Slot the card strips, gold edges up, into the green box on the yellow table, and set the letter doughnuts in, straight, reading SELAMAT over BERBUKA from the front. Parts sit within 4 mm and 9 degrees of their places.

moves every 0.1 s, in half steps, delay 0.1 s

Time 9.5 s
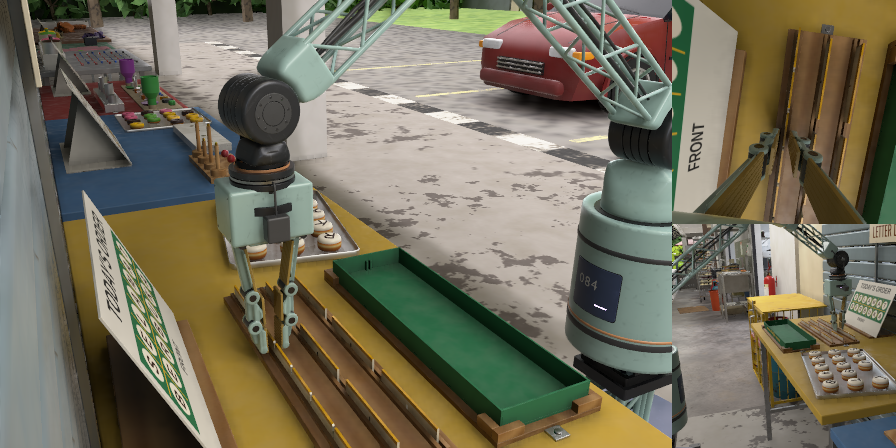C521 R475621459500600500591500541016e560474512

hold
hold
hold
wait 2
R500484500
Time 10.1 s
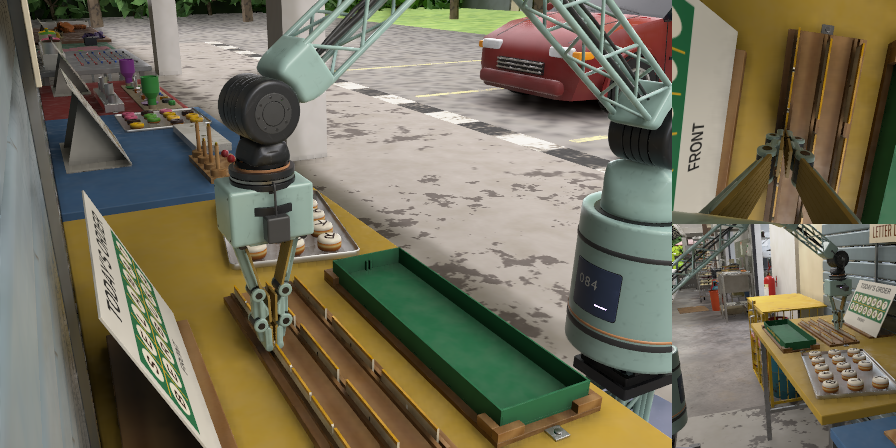C521 R475621459500600500591500541001e560474512

R500468500
R506450502
R518446507
R541452520
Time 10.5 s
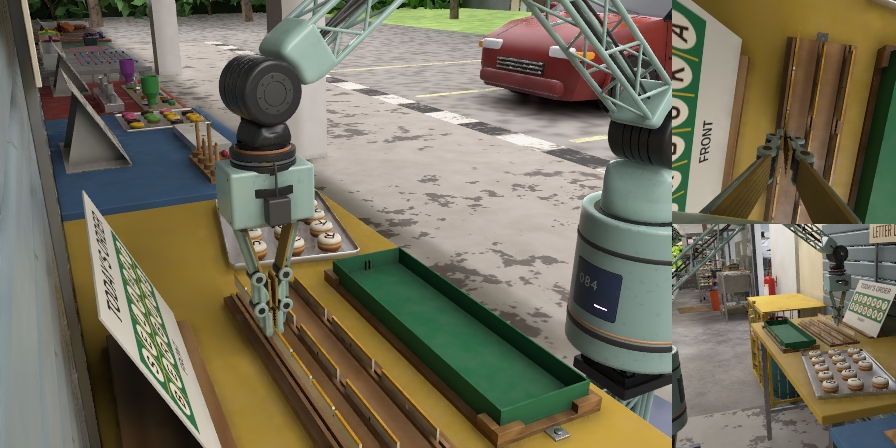C521 R476613460500600500591500541001e563471513

R564468530
R586484538503500500500
R598492543
R602498547
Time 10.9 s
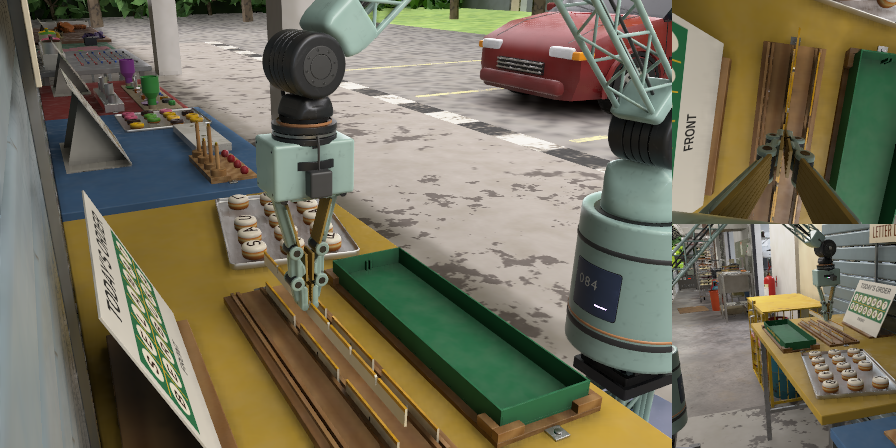C521 R491607466498600500591502541001e573458518

R601500548
R602500547
R602498547504500495500
R601500545
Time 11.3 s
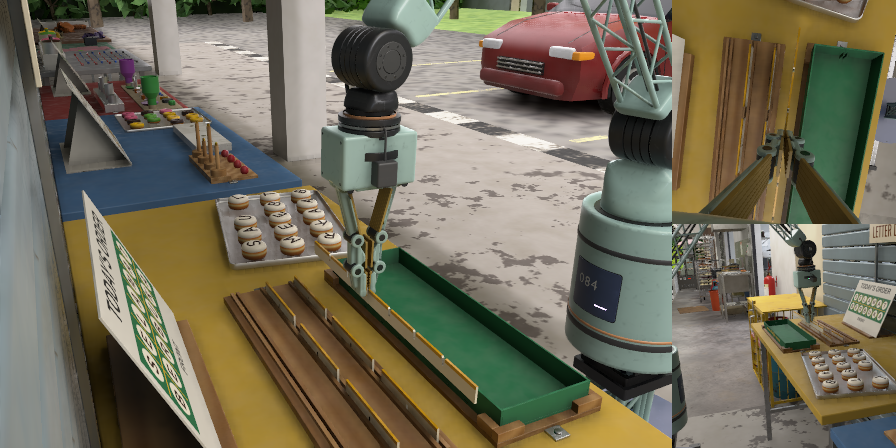C521 R513607477497600500591503541001e587445525

R597502544
R580504536
R561506527504500495500
R534508516
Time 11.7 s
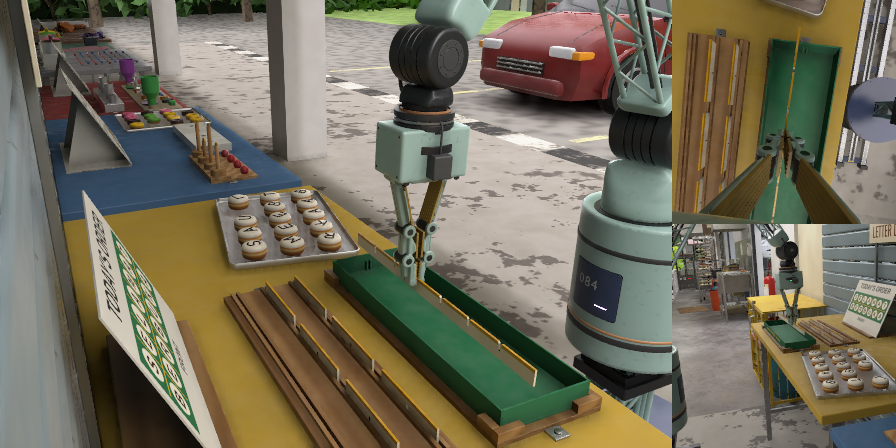C521 R532607485497600500591503541001e599436530

R513510506
R502508501
R500506500
R500504500
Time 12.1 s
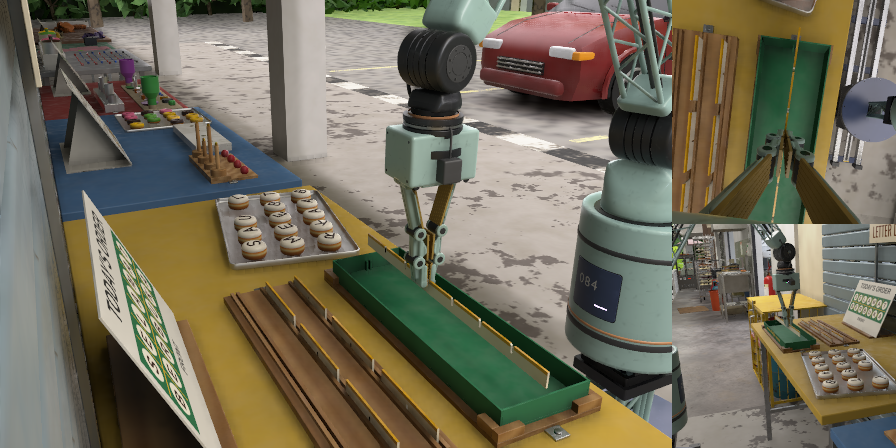C521 R536609487499600502591500541001e600436530

hold
hold
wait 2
R497508500
R497516500
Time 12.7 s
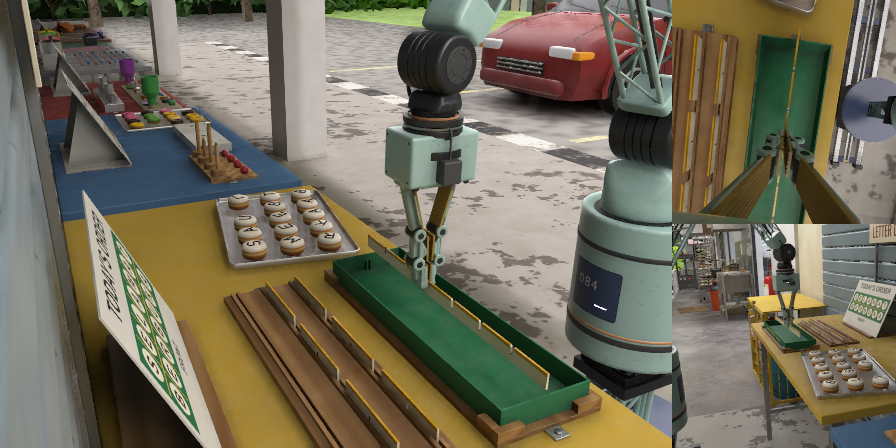C521 R536610487499600502591500541001e600436530

R498518499498500499500
R500510497
R500508497498500499500
R501510498497500497500
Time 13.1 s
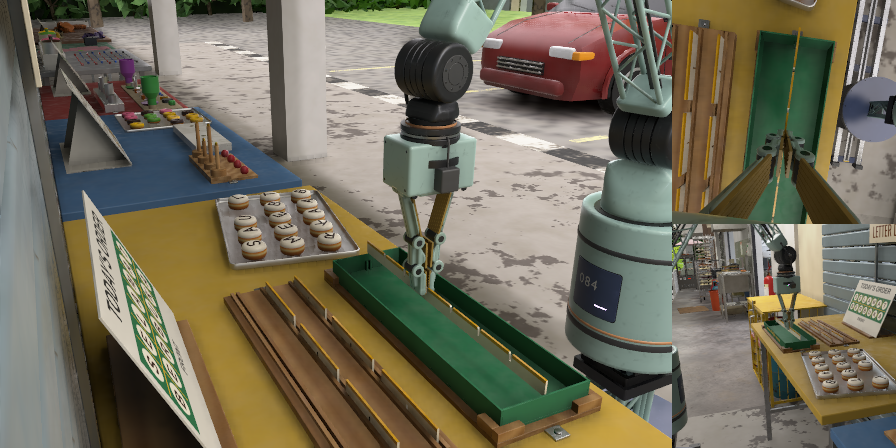C521 R535613486499600502591500541001e598437528

R500514500
R500516503497500500500
R500520503
R500524503
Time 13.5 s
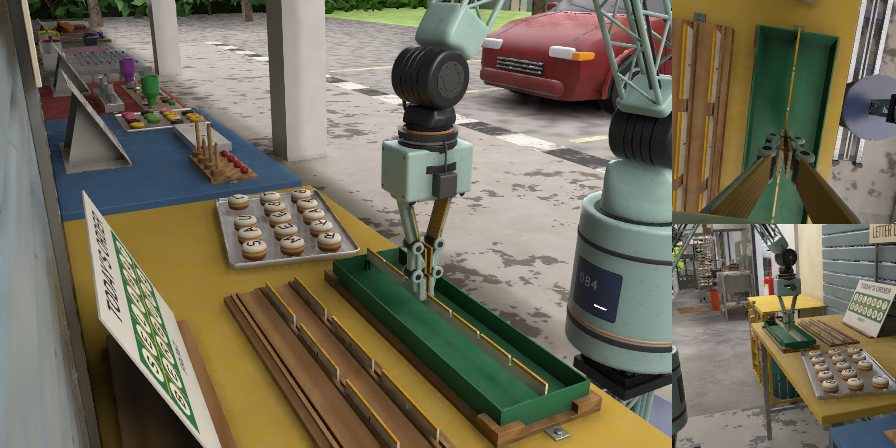C521 R535616486501600500591499541001e595439528

R500524500
R500518500
R500510500
R500506500
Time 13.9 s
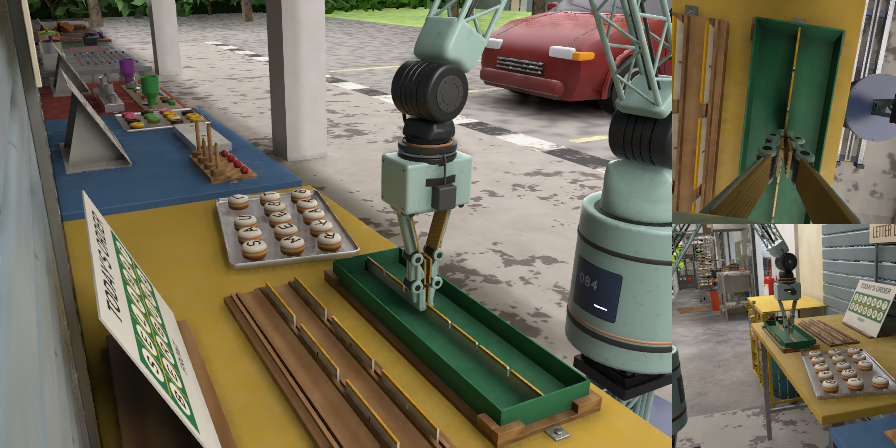C521 R535620487501600500591500541001e593441526

hold
hold
R500504500500500500514
hold
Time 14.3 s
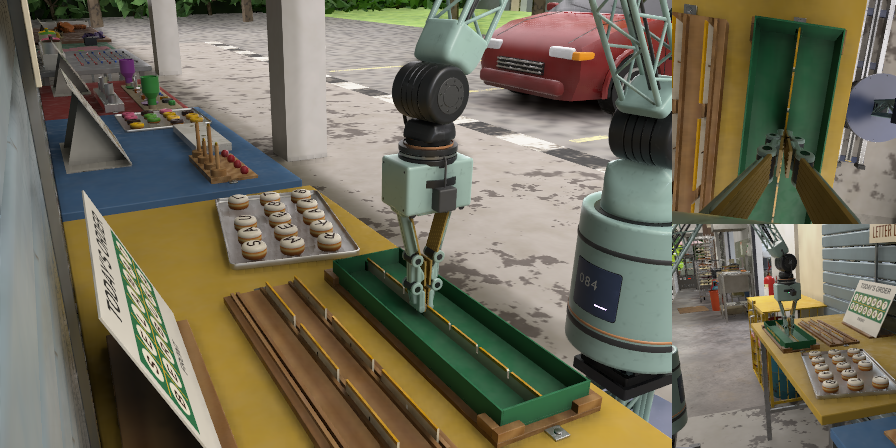C521 R535621487500600500591500541001e593441526

hold
hold
hold
hold
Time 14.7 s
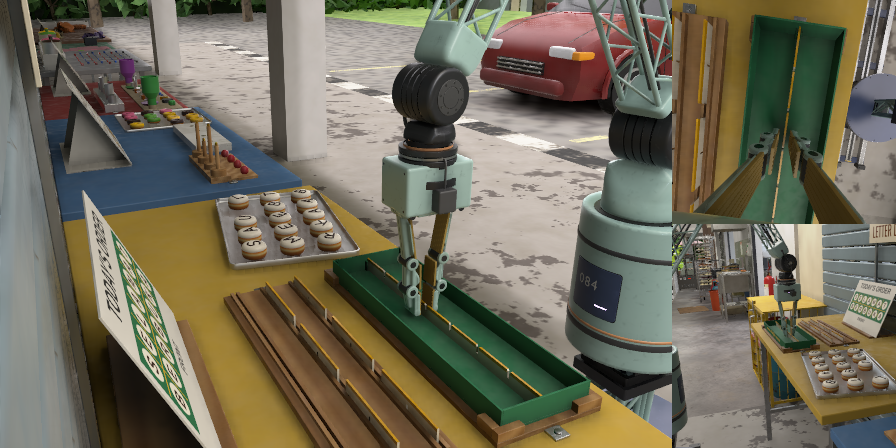C521 R535621487500600500591500541020e592441526

R500486500
R500470497
R498454493
R494450482
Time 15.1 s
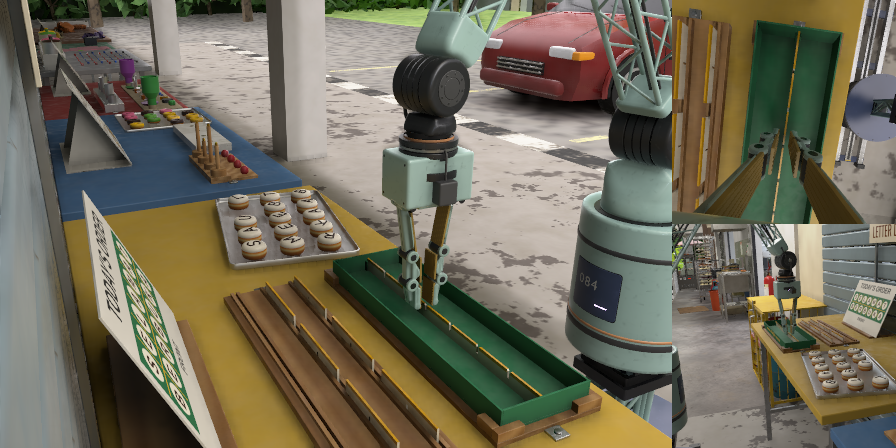C521 R535617486500600500591500541020e594440527

R490458457
R484474430
R477490408
R473498397
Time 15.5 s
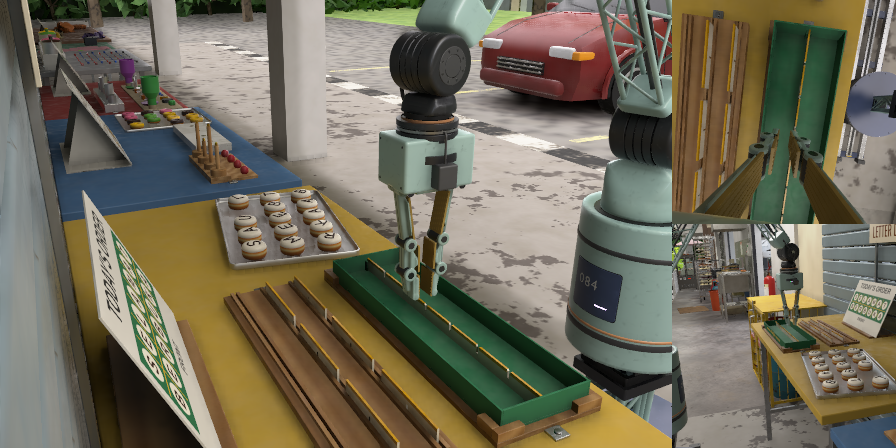C521 R533609475500600500591500541020e598438526

R471506390
R473510391497498500500
R471514390
R471516393
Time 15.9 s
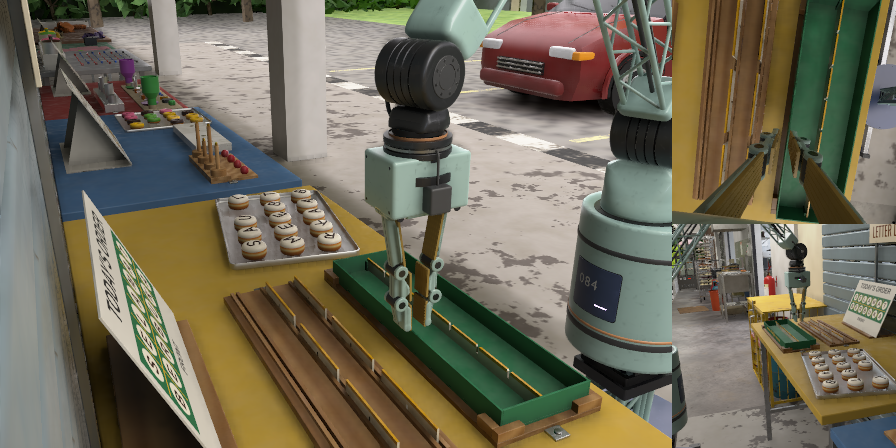C521 R526610452501600501591498542020e593447512

R474516395
R476516405
R483512432
R489510458
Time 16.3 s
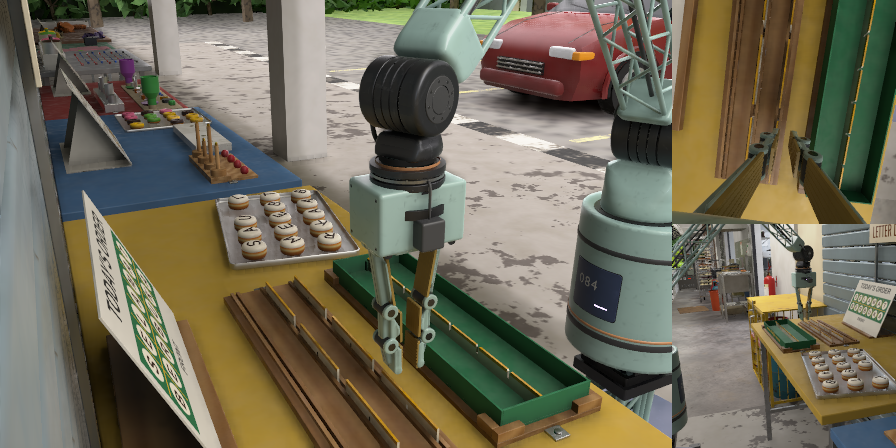C521 R521613431501600502591498542020e589459499

R493506481
hold
hold
hold
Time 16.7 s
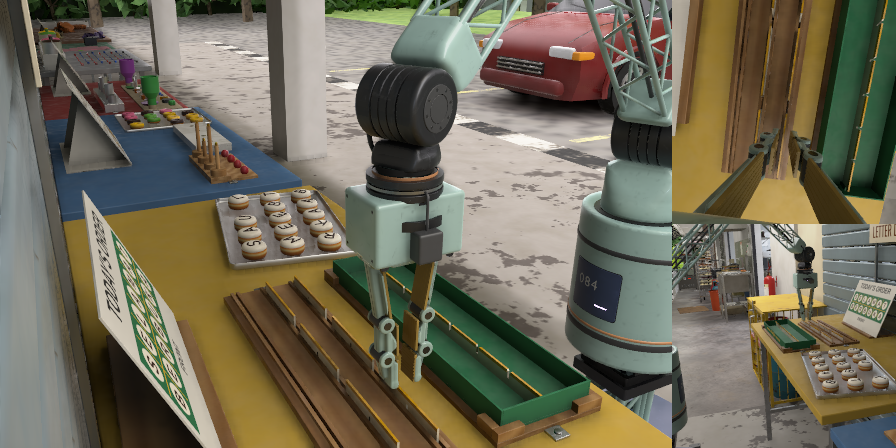C521 R520614427501600500591499542020e587462495

hold
R500512500
R499522502
R497528500
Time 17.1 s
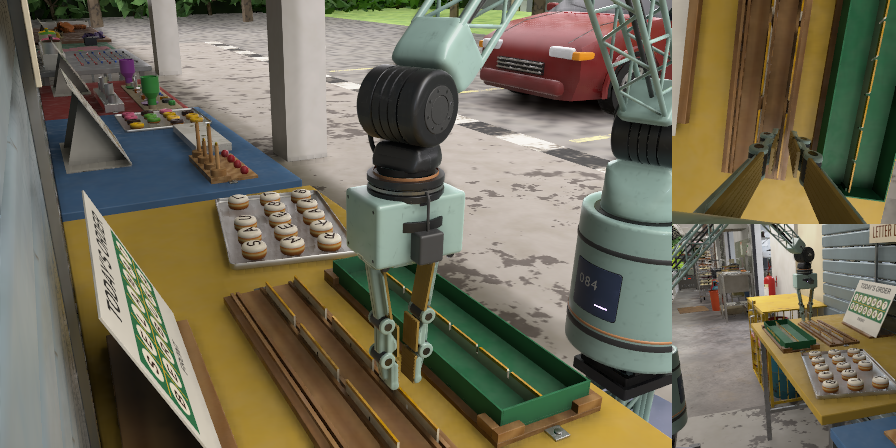C521 R520615427500600500591500542020e587462496

R500524500
R500518500
R500512500502502501500
R500506500
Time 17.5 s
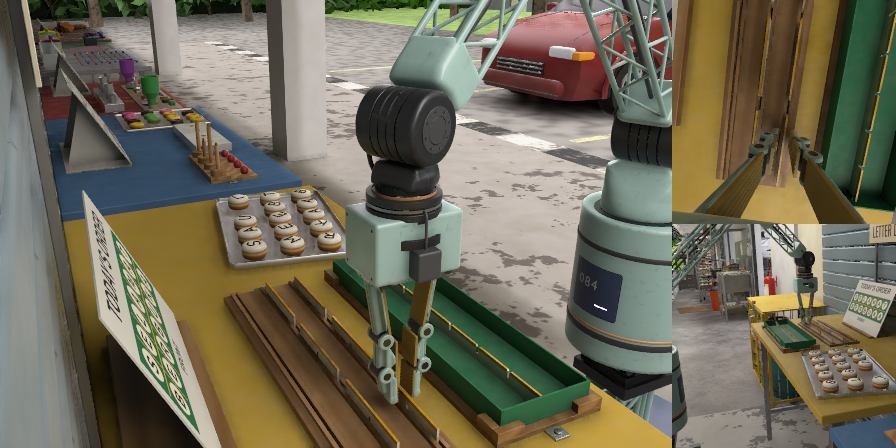C521 R520620427500600500591500542020e586464494

R500504500
hold
hold
R500500500500500500480
hold
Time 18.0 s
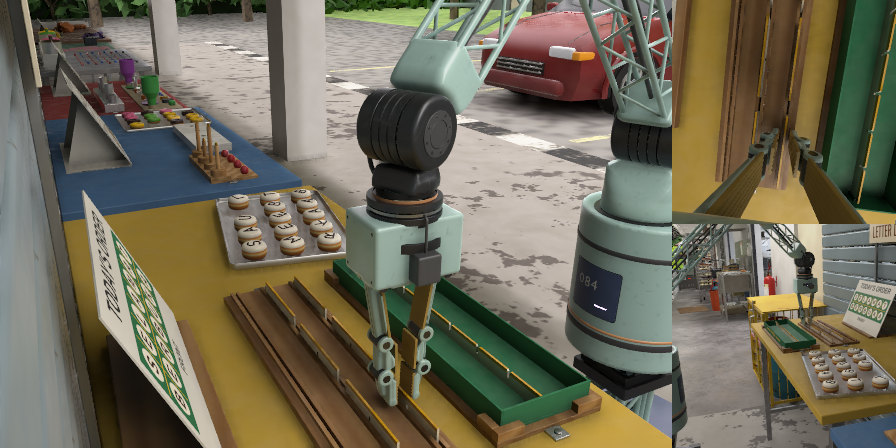C521 R520621427500600500591500541020e585465494

hold
hold
hold
hold
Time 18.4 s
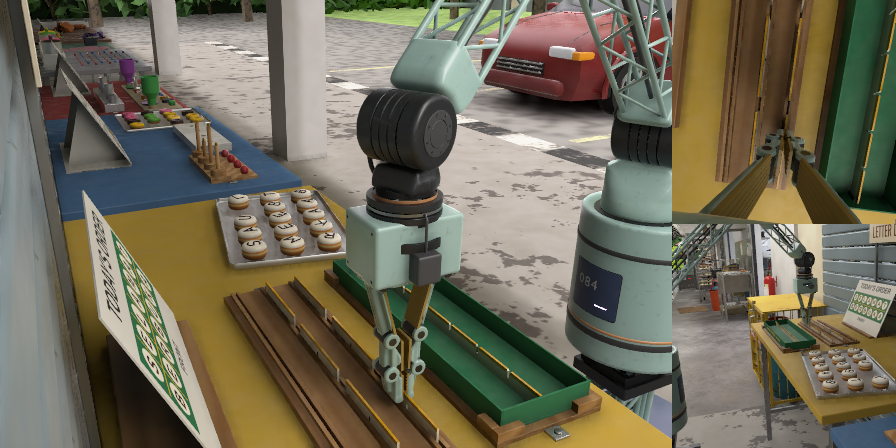C521 R520621427500600500591500541002e585464494

hold
hold
R500484500
R501468498
R503450500499496502500
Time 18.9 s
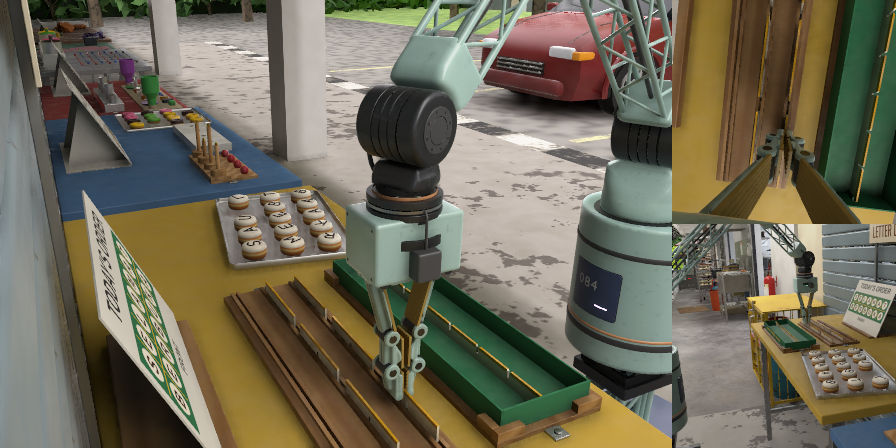C521 R520618427500600500591500541001e586464494

R504446501500492500500
R511452502501486498500
R519470503501476498500
R524486505503468500500
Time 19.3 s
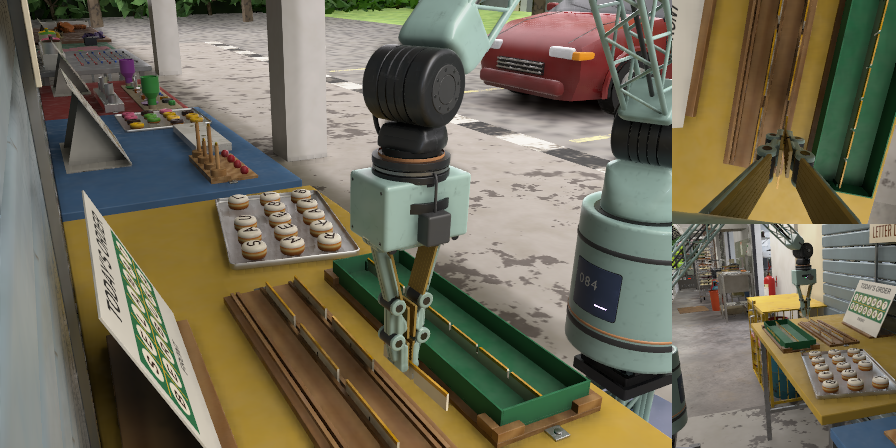C521 R521608427500600500587500549001e590458497

R527496505503464500500
R529500504503462500500
R529498507502462501500
R527498505502462501500
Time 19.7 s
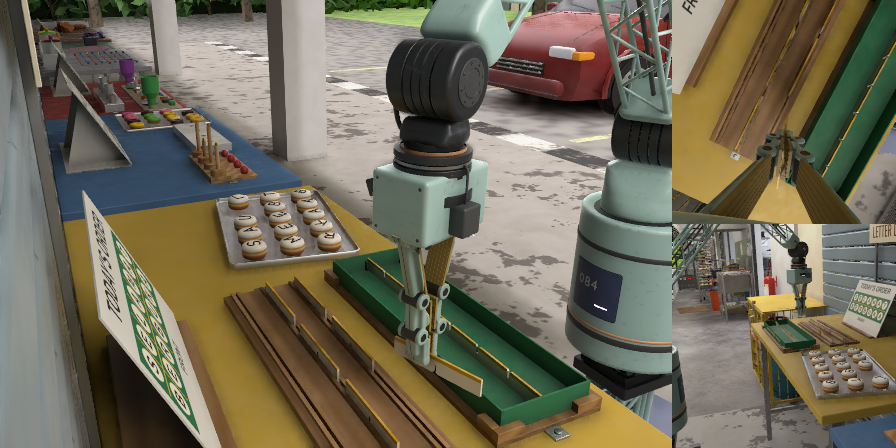C521 R528607428499600501570500571001e594455498

R529500504503462500500
R530502505503462500500
R530500505502462501500
R527498505500462500500
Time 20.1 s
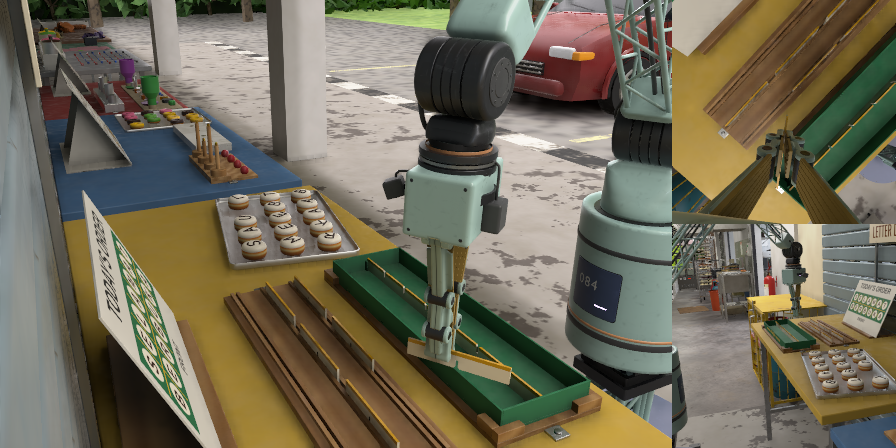C521 R534607430497600502547500588001e598452499

R527498505500462500500
R527502505500462500500
R530500505502464501500
R530498505502464501500
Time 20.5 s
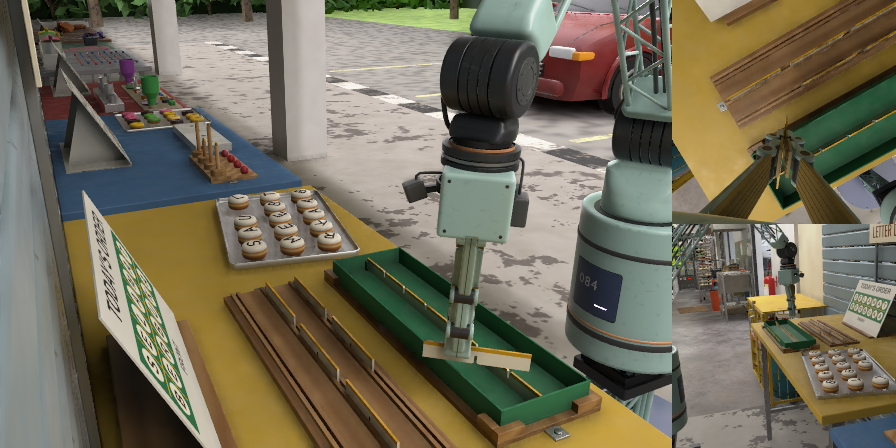C521 R540607431496600500519500598001e602449500

R529498504502462501500
R527502505500462500500
R529500507501462498500
R530500505500462500500
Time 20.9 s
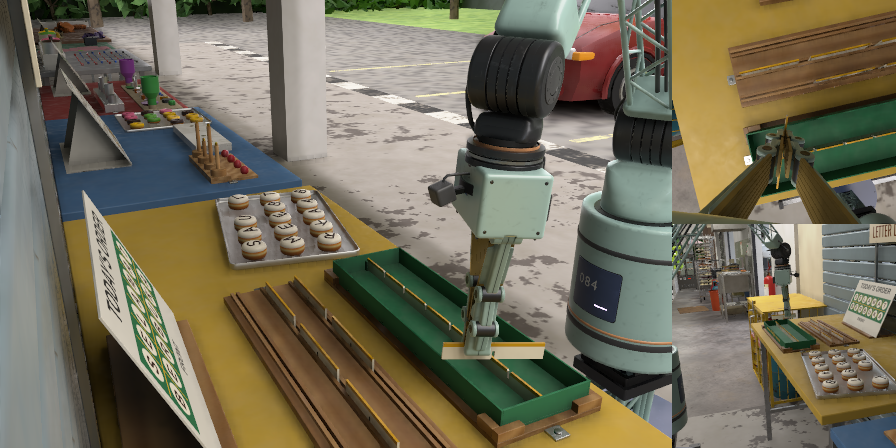C521 R546607432494600499490500600001e607446502

R529502504500464500500
R524508503500468500500
R520510504500474500500
R513510503500484500500
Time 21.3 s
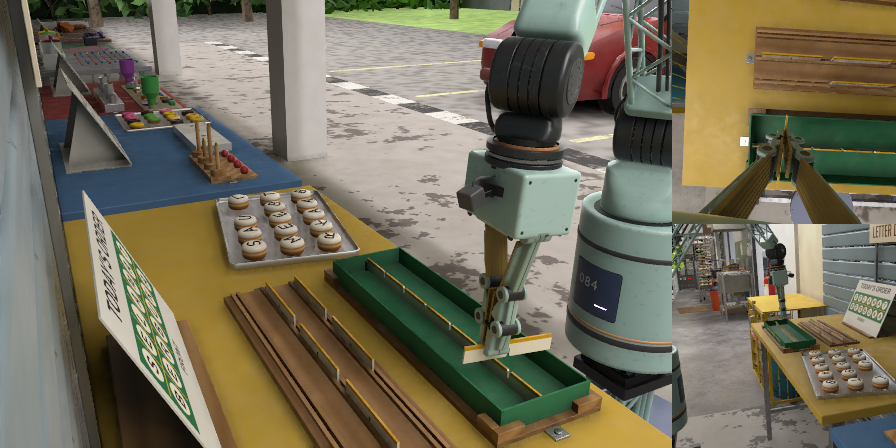C521 R552608433494600498464500593001e610443503

R504506501500492500500
R502506501
R502506501
R500504500
